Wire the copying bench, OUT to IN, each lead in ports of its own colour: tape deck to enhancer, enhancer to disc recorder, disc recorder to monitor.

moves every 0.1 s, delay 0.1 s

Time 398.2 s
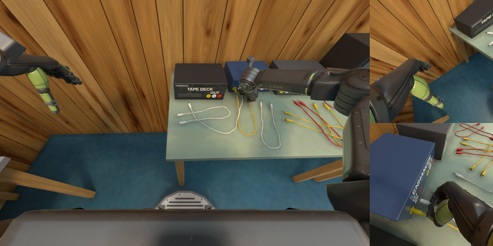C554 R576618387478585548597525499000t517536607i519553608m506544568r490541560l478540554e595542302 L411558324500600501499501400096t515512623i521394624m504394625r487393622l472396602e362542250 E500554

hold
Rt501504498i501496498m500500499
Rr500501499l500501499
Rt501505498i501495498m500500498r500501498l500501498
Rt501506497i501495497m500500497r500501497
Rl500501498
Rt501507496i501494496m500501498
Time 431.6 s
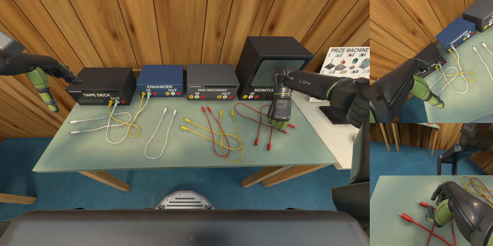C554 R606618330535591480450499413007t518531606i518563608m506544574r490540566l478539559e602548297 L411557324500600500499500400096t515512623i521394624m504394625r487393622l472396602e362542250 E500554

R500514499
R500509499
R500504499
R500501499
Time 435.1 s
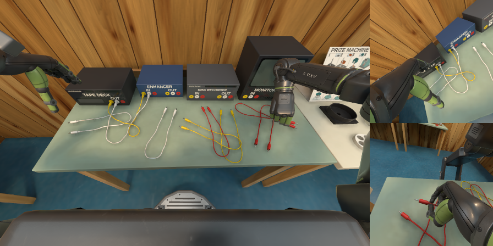C554 R603605331539591488466502406000t518536607i519552608m506544566r490542558l478541552e604538294 L411557324500600500499500400096t515512623i521394624m504394625r487393622l472396602e362542250 E500554

R490485500502482499500
R491485500502482500500
R491485500502482500500
R491485500502482500500
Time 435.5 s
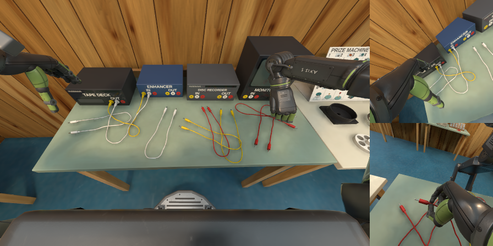C554 R599599332541591502494505400000t518536607i519552608m506545565r490542558l478541552e605533292 L411557324500600500499500400096t515512623i521394624m504394625r487393622l472396602e362542250 E500554

R490484500502482500500e500487497
R490484500502482500500e498480496
R491485500502482500500e498480496
R491485500502482501500t501506497i501495497m500500499r500500499l501501499
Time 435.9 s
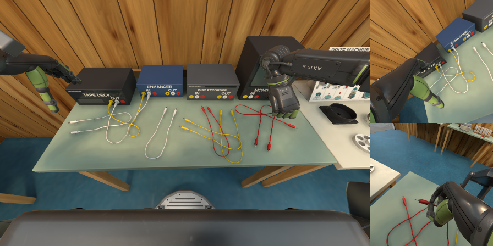C554 R594593333538591517522508403000t518536607i519552608m506545565r490542558l478541552e605526291 L411557324500600500499500400096t515512623i521394624m504394625r487393622l472396602e362542250 E500554

R491485500502482501500t500505498
R491485500502482501500
R491485500502483501500i500496498
R492485500501482501500l500500501
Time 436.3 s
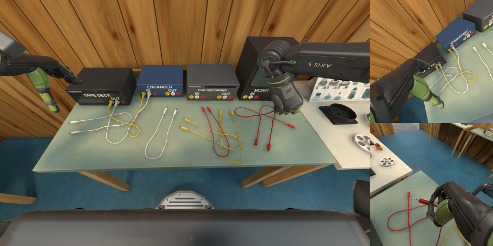C554 R589586334531591529548512413000t517536607i520552608m506545564r490542557l479542551e606522287 L411558324500600500499500400096t515512623i521394624m504394625r487393622l472396602e362542250 E500554

R492485500501482501500
R491484500502482501500
R491483500502482501500
R492480500502482501500
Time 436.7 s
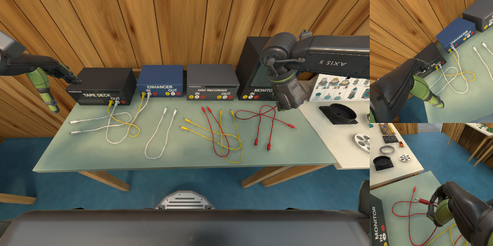C554 R585580335520590538570514430000t517537607i519552608m506545564r490542557l478542552e608520284 L411558324500600500499500400096t515512623i521394624m504394625r487393622l472396602e362542250 E500554

R493476500502482500500
R493473501502482499500e501483487
R493470501502482498500e499477485
R493465500502482498500e501482484
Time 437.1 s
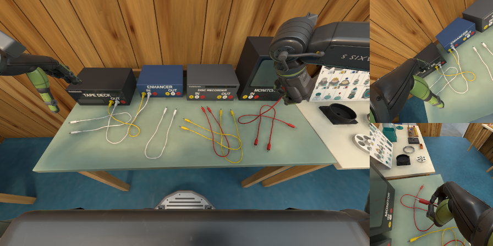C554 R581569336508589545587516452000t517537607i519552608m506545564r490542557l478542552e609513278 L411558324500600500499500400096t515512623i521394624m504394625r487393622l472396602e362542250 E500554

R494462500502482498500e503487484
R495459501503483497500
R496457501504483497500
R496457501504482497500
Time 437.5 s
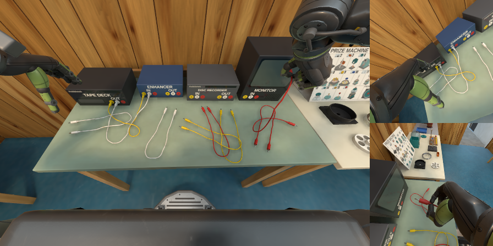C554 R578552337499587549597513478000t517537607i519552608m506545564r490542557l478542552e611508271 L411558324500600500499500400096t515512623i521394624m504394625r487393622l472396602e362542250 E500554

R495456501504482497500
R495456502505483497500
R495456502505483498500e503494485
R495456501505482498500e503494485
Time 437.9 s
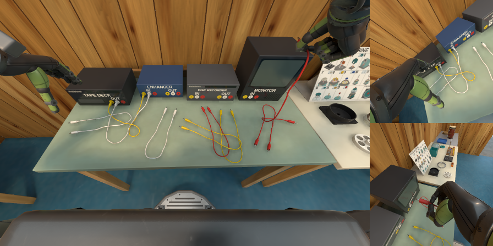C554 R575533339489584553599509506000t517537607i519552608m506545564r490542557l478542552e612505264 L411558324500600500499500400096t515512623i521394624m504394625r487393622l472396602e362542251 E500554

R495456501505482498500e503496488
R496457502505482499500i501495497e503500493
R496458502505483499500
R496458502505483499500
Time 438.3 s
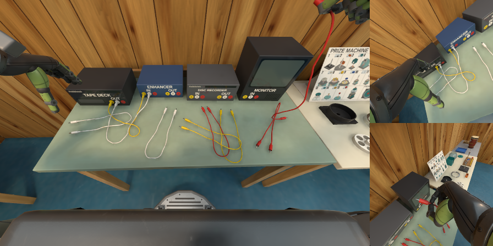C554 R572513340476581554594506533000t517537607i519552608m506545564r490542557l478542552e613504261 L411558324500600501499501400096t515512623i521394624m504394625r487393622l472396602e362542251 E500554

R495457502505482500500t501506497i501494497l500500499
R495457501505482500500t501507496i501493496m500500499r500501499
R495459501506483501500t501508496
R496464502505485501500t501509495i502492495
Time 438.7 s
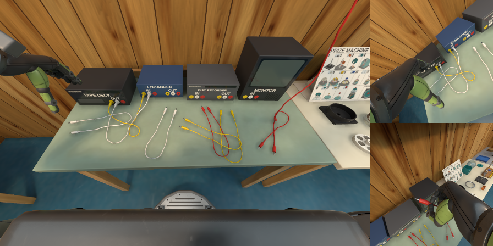C554 R569494341462577551582502557000t517537607i519552608m506545563r490543557l478542551e612503260 L411558324500600501499501400096t515512623i521394624m504394625r487393622l472396602e362542251 E500554

R497472502504488501500t501510495i502491495
R498483501502493500500
R499493500501497500500
R500498499
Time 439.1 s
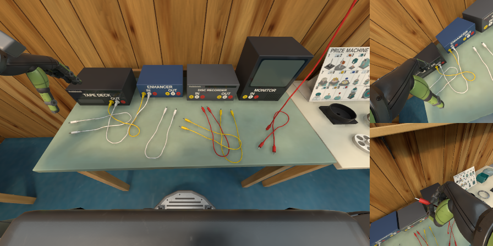C554 R568484342454575548572500569000t517537607i519552608m506545563r490543556l478542551e611501261 L411558324500600501499501400096t515512623i521394624m504394625r487393622l472396602e362542251 E500554

hold
hold
hold
hold
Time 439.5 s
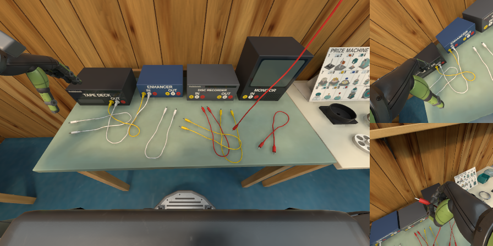C554 R568484341454574548572500569000t517537607i519552608m506545563r490543556l478542551e611501261 L411558324500600501499501400096t515512623i521394624m504394625r487393622l472396602e362542251 E500554

hold
hold
hold
hold
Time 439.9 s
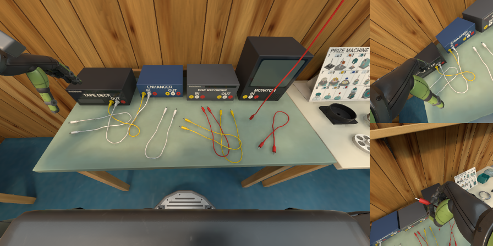C554 R568484341454574549572500569000t517537607i519552608m506545563r490543556l478542551e611501261 L411558324500600501499501400096t515512623i521394624m504394625r487393622l472396602e362542251 E500554

hold
hold
hold
hold
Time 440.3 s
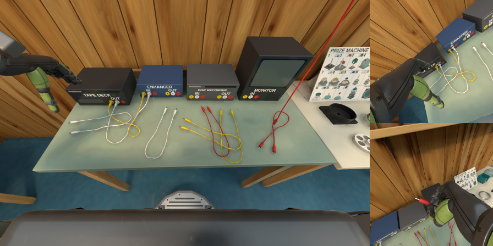C554 R568484341454574548572500569000t517537607i519552608m506545563r490543556l478542551e611501261 L411558324500600501499501400096t515512623i521394624m504394625r487393622l472396602e362542251 E500554

hold
hold
hold
hold
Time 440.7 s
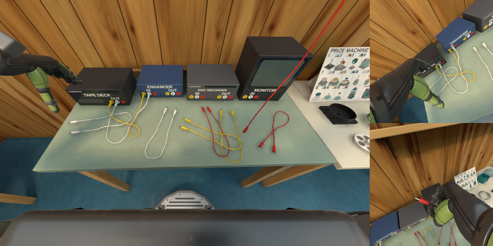C554 R568484341454574548572500569000t517537607i519552608m506545563r490543556l478542551e611501261 L411558324500600501499501400096t515512623i521394624m504394625r487393622l472396602e362542251 E500554

hold
hold
hold
hold
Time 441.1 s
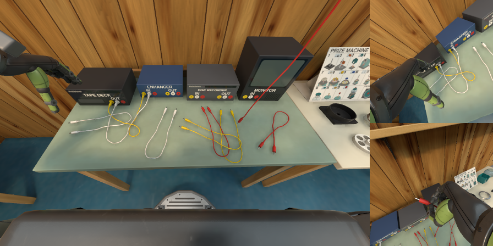C554 R568484341454574548572500569000t517537607i519552608m506545563r490543556l478542551e611501261 L411558324500600501499501400096t515512623i521394624m504394625r487393622l472396602e362542251 E500554

hold
hold
hold
hold
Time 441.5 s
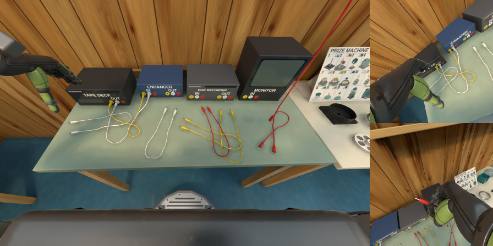C554 R568484341454574548572500569000t517537607i519552608m506545563r490543556l478542551e611501261 L411558324500600501499501400096t515512623i521394624m504394625r487393622l472396602e362542251 E500554

hold
hold
hold
hold
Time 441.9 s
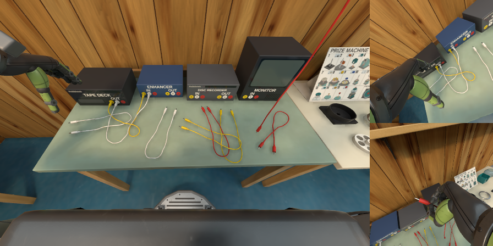C554 R568484341454574548572500569000t517537607i519552608m506545563r490543556l478542551e611501261 L411558324500600501499501400096t515512623i521394624m504394625r487393622l472396602e362542251 E500554

hold
hold
hold
hold
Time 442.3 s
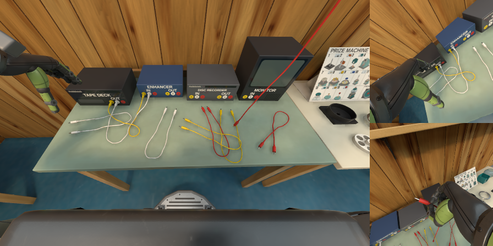C554 R568484341454574548572500569000t517537607i519552608m506545563r490543556l478542551e611501261 L411558324500600501499501400096t515512623i521394624m504394625r487393622l472396602e362542251 E500554

hold
hold
hold
hold
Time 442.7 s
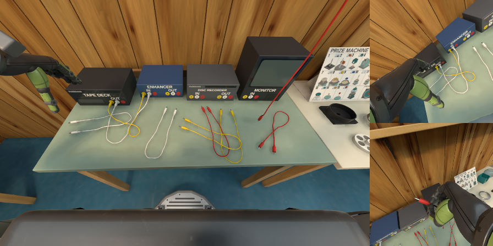C554 R568484341454574548572500569000t517537607i519552608m506545563r490543556l478542551e611501261 L411558324500600501499501400096t515512623i521394624m504394625r487393622l472396602e362542251 E500554

hold
hold
hold
hold
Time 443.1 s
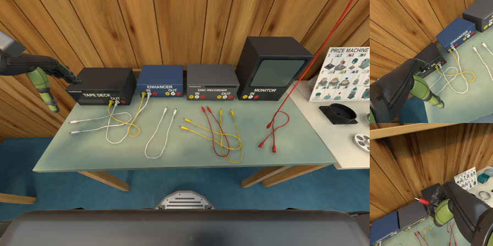C554 R568484341454574548572500569000t517537607i519552608m506545563r490543556l478542551e611501261 L411558324500600501499501400096t515512623i521394624m504394625r487393622l472396602e362542251 E500554

hold
hold
hold
hold
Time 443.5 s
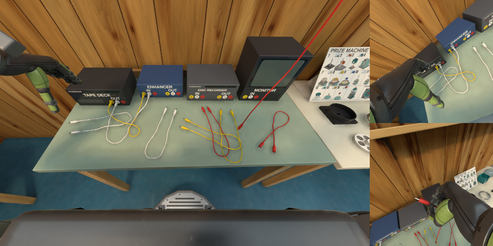C554 R568484341454574548572500569000t517537607i519552608m506545563r490543556l478542551e611501261 L411558324500600501499501400096t515512623i521394624m504394625r487393622l472396602e362542251 E500554

hold
hold
hold
hold
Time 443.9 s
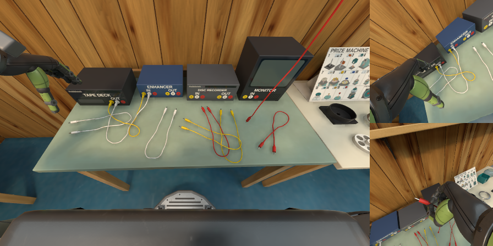C554 R568484341454574548572500569000t517537607i519552608m506545563r490543556l478542551e611501261 L411558324500600501499501400096t515512623i521394624m504394625r487393622l472396602e362542251 E500554

hold
hold
hold
hold
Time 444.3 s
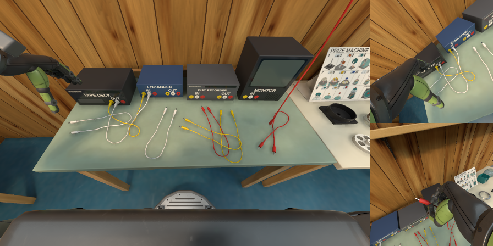C554 R568484341454574548572500569000t517537607i519552608m506545563r490543556l478542551e611501261 L411558324500600501499501400096t515512623i521394624m504394625r487393622l472396602e362542251 E500554

hold
hold
hold
hold
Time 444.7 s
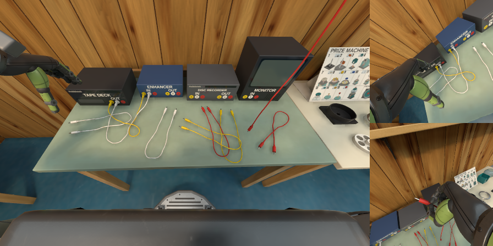C554 R568484341454574548572500569000t517537607i519552608m506545563r490543556l478542551e611501261 L411558324500600501499501400096t515512623i521394624m504394625r487393622l472396602e362542251 E500554

hold
hold
hold
hold
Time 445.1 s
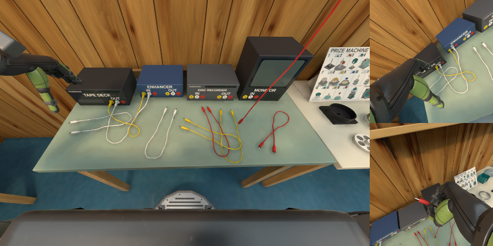C554 R568484341454574548572500569000t517537607i519552608m506545563r490543556l478542551e611501261 L411558324500600501499501400096t515512623i521394624m504394625r487393622l472396602e362542251 E500554

hold
hold
hold
hold
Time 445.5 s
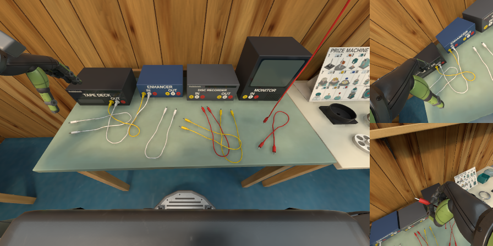C554 R568484341454574548572500569000t517537607i519552608m506545563r490543556l478542551e611501261 L411558324500600501499501400096t515512623i521394624m504394625r487393622l472396602e362542251 E500554

hold
hold
hold
hold
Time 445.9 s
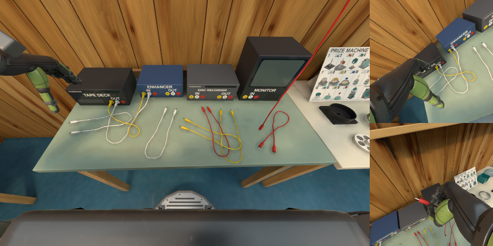C554 R568484341454574548572500569000t517537607i519552608m506545563r490543556l478542551e611501261 L411558324500600501499501400096t515512623i521394624m504394625r487393622l472396602e362542251 E500554

hold
hold
hold
hold
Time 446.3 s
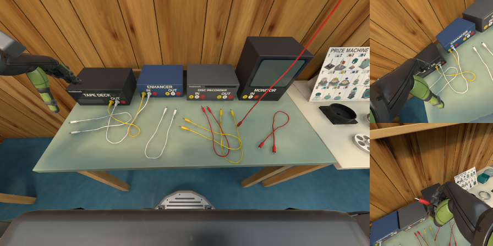C554 R568484341454574548572500569000t517537607i519552608m506545563r490543556l478542551e611501261 L411558324500600501499501400096t515512623i521394624m504394625r487393622l472396602e362542251 E500554

hold
hold
hold
hold
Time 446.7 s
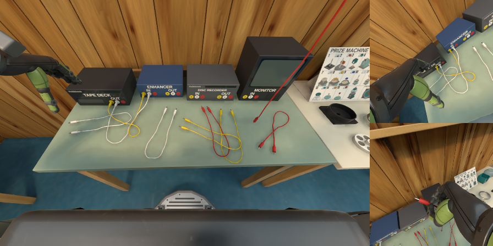C554 R568484341454574548572500569000t517537607i519552608m506545563r490543556l478542551e611501261 L411558324500600501499501400096t515512623i521394624m504394625r487393622l472396602e362542251 E500554

hold
hold
hold
hold
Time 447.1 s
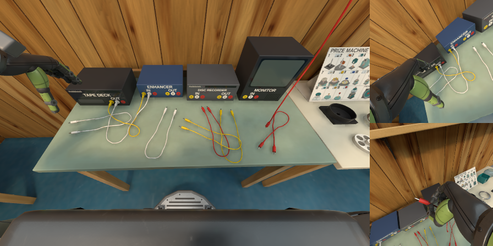C554 R568484341454574548572500569000t517537607i519552608m506545563r490543556l478542551e611501261 L411558324500600501499501400096t515512623i521394624m504394625r487393622l472396602e362542251 E500554

hold
hold
hold
hold
